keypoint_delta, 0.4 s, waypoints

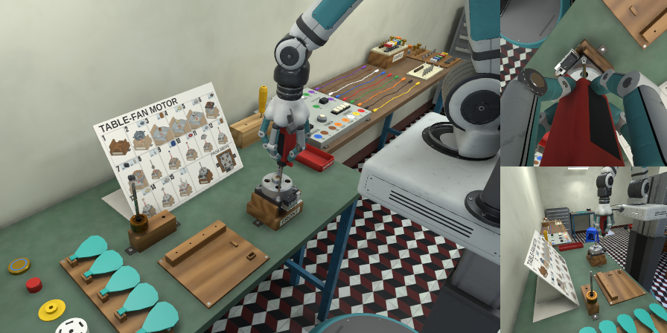R 105 515 821, 1 100 0, -59 0 81, 41, tips 0 -27 147, 25 -8 146, 16 22 146, -18 26 146, -27 -9 146. Base. Camera 761, 2 57 82, 100 -4 0

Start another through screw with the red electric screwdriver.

R499514501492501511509500488t500531480i460510467m485466476r522469476l539505474 B500500500
